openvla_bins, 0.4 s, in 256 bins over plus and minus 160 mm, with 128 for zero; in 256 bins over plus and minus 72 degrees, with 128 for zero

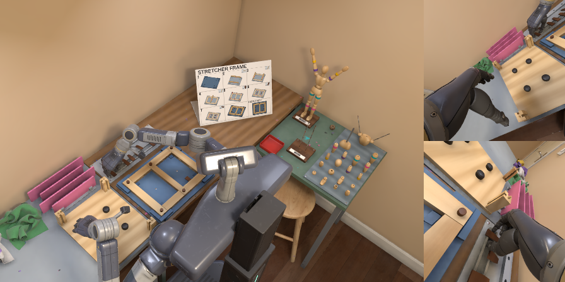R -461 147 1885, -22 54 81, -65 54 -53, 13, tips 15 27 124, 15 67 126, 6 43 74, -10 41 66, -22 39 60. L -424 341 1468, -8 65 76, 76 53 -37, 96, tips 15 12 123, 21 -106 124, 4 -106 125, -13 -107 122, -28 -104 102. Base. Camera 1571, 9 -65 -76

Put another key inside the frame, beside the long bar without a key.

128 128 128 128 128 128 0 129 133 128 129 121 128 128 128 128 128 128 128 128 128 128 128 128 128 128 128 128 255 128 128 128 128 128 128 128 128 128 128 128 128 128 128 128 128 128 128
